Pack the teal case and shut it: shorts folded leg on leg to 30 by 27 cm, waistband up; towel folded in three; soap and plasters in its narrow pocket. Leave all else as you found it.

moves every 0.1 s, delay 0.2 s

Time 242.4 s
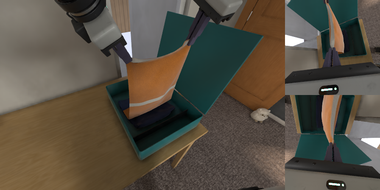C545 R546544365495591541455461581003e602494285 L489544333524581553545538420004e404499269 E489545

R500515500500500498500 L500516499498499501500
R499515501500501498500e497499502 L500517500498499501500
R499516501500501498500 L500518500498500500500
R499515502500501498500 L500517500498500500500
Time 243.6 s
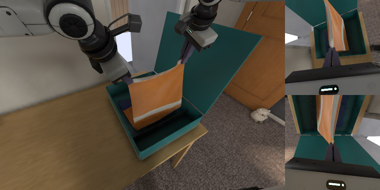C545 R545564367505592540455467583003e599499292 L488566335522586547546533418004e404508274 E489545

R495512510501501499500 L494512509499500501500
R495511509 L494512510499499501500
R495511509501500499500 L495512509
R495511509 L496510508
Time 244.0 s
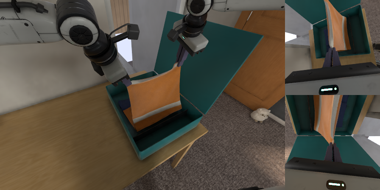C545 R543570371507591540455467583003e594501295 L486571339520587546546533417004e405510275 E489545

R495510508500500499500 L495510508499500501500
R496509508501500499500 L495510508
R496509508501500499500 L496509508
R496509507 L496508507500499501500
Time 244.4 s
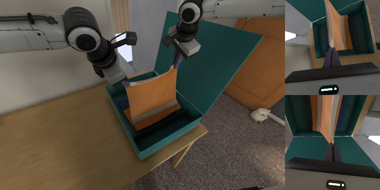C545 R540575375508591540454468583003e590503299 L484576343519587545546532417004e405513277 E489545

R496507507500501499500e490500505 L495508507
R496506507 L496507507
R496506506 L496506506
R497507505501500500500 L497506505
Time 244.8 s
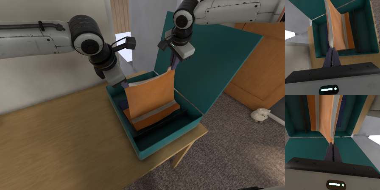C545 R539579379510591541454468583003e586504301 L482581346517588545546533418004e406515278 E489545

R498505505 L498505505
R498504504 L498504504499500501500
R499502503500500499500
hold
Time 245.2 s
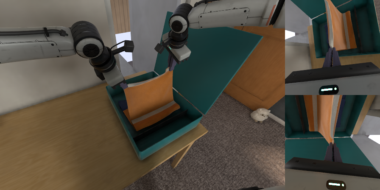C545 R537582381510590542455467583003e584506303 L481583349518588545546533418004e406517278 E489545

L500500500
hold
L500500500
hold
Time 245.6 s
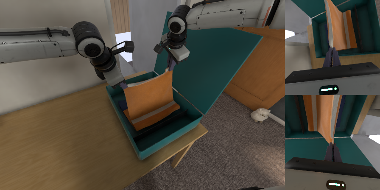C545 R537582382511590542454467583003e583506303 L480584349517588544546532417004e406517279 E489545

hold
hold
hold
hold
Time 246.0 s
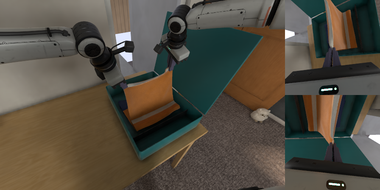C545 R537582382511590542454467583003e583506303 L480584349517588544546532417004e406517279 E489545

hold
R498500502 L498500502
R496501506 L497501505
R494502508 L495501507
R494502510 L495501509501500500500
R493501511501500501500 L494501509
R493501511 L493502510
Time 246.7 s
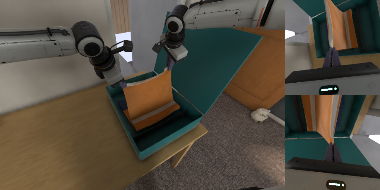C545 R535582384511590541454468583003e581507305 L479584351517588544546532417004e406518279 E489545

R493501511 L494502510
R493501511501500500500 L495501509501500501500
R495501509 L495500507
R496501507 L496501505e501498500
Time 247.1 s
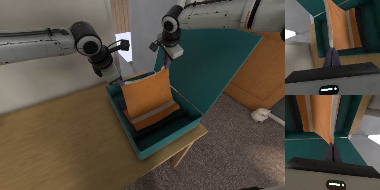C545 R532583389510590542455467583003e576510307 L476585356517588545546533418004e406520279 E489545

L498501503
R499500501
L500499500
hold
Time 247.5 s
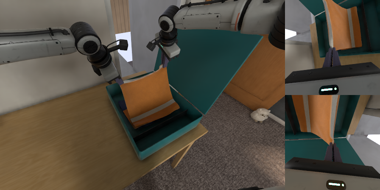C545 R531583392510590543455466583003e573511308 L475585358516588545546534418004e407519279 E489545

hold
hold
hold
hold
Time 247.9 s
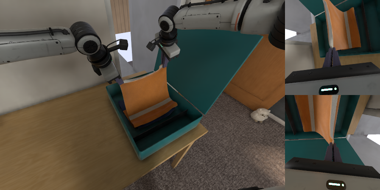C545 R531583392510590543455466582003e573511308 L475585358516588545546534418004e406519279 E489545

hold
hold
hold
hold
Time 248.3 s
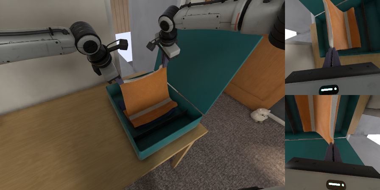C545 R531583392510590543455466582003e573511308 L475585358516588545546534418004e406519279 E489545

hold
hold
hold
hold
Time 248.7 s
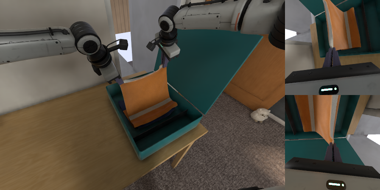C545 R531583392510590543455466582003e573511308 L475585358516588545546534418004e406519279 E489545

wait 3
R499502501 L500503501
R499505502501500500500 L499506502
R499508503e497500500 L498508503500499501500
R499509502501500500500 L498508503501499501500
R499508502 L499509502501500501500
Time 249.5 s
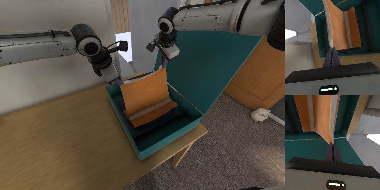C545 R530585393510589544455465582003e573512308 L474587359516588546546534418004e407520280 E489545

R500510501501500500500 L499510501501500501500
R500511501502500500500 L499512501501500501500
R500512500e504508502 L500512501501500501500
R501513499501500500500e506510502 L500512500501500501500
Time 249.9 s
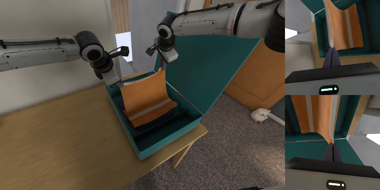C545 R530589394510589545455464582003e572513309 L474591360514587547546536419004e407522280 E489545

R502513498502500501500e507509502 L501514498501500501500
R502513497502500501500 L502515497501500501500
R503514495502500501500 L503514496502500501500
R504514494 L504513495502500501500
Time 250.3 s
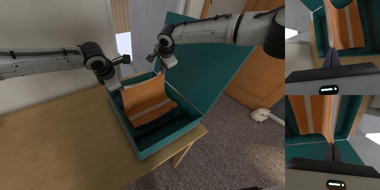C545 R530595393509588547455461581003e574516309 L474597359513587548545538419004e408524281 E489545

R505513494501500501500 L504513493502500501500
R505512492502501501500 L505513492501499502500e504501502
R505512490502501500500e511505498 L506512491501499502500e506500503
R506512490502500500500e514509498 L506511491501500502500
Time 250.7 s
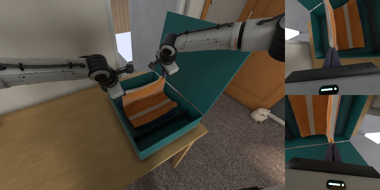C545 R532601390508587549456459580003e578518309 L476603357511585551545541421004e408526281 E489545

R507512490502500500500e513508498 L506512490501500501500
R506512490502500501500 L506512490501500501500
R506512490502500501500 L506512490502500501500
R507511490 L506512490502500501500
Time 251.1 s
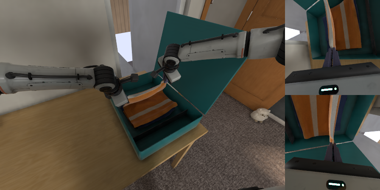C545 R535606386508585552457456579003e584521308 L478608353509585552544544422004e410527283 E489545

R507511490501500501500 L506512490501500501500
R506512490502500501500e512509497 L506511491501500501500
R506512490e513514497 L506510491502500501500
R506511491501500501500 L506510490502500501500
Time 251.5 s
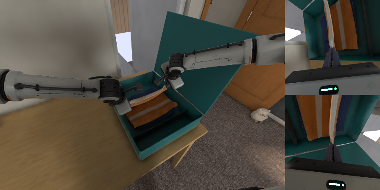C545 R538611381507584554457453577003e588522307 L481613348508584554543546423004e411530284 E489545

R506510491502500501500 L506510490501500501500
R506509491 L505510491501500501500
R506509491501501500500 L505510491501500501500
R505509491501501500500 L505509492
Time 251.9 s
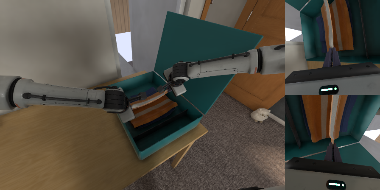C545 R540616377506582556458451576003e594527305 L484618344506582556543549424004e413533285 E489545

R504509492501500500500 L505508493501500501500
R504508493501500500500 L505508493
R505507493 L504507493500499501500
R504506493501500500500 L503506493500499501500e507500503
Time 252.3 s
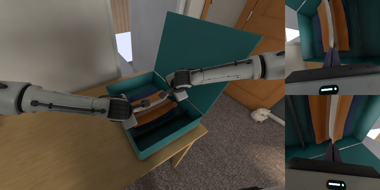C545 R542620373506582558458450576003e596529304 L486622340505582558542550425004e416536285 E489545

R503506494 L504505494e505500501
R503505495 L503505496500500501500
R503504496 L502504496500500501500
L501503497
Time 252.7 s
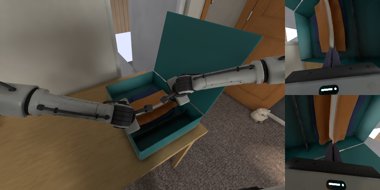C545 R544623370507581558458449575003e598531303 L488625338504582558542551425004e418537286 E489545

R500501500501501500500
hold
R500500500
hold
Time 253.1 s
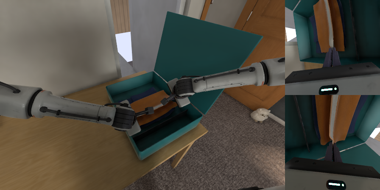C545 R544624370507580559459448575003e599531303 L488626337503582558542551425004e419538287 E489545

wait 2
R501501499 L501501499501500500500
R502503497501500501500e506506497 L502503497
R502505496e508510496 L502505496502500501500
R502505496502499501500e507510496 L502505496
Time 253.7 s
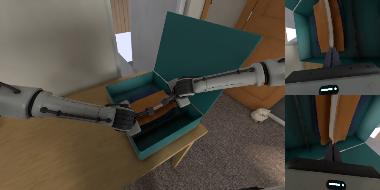C545 R545624369507580559459448575003e599532303 L488626337504581558542552425004e419539287 E489545

R502504496e507507496 L502504496501500501500
R502503497502500501500e505504497 L501503497501500501500
L501502498
hold
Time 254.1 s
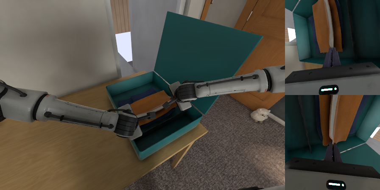C545 R546626368505579561459446574003e602536301 L489628335503580560541554426004e421540287 E489545

hold
hold
R500500500500500500529 L500500500500500500528
hold
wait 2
